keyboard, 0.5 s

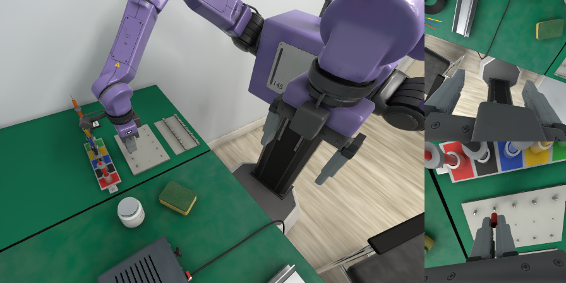R -222 531 440, 0 100 0, -57 0 82, 10. L 155 260 215, 0 100 0, -70 0 71, 94. Base. Camera 600, 6 74 67, 100 -7 0

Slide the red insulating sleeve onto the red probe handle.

R> a15 r93 s39 x1
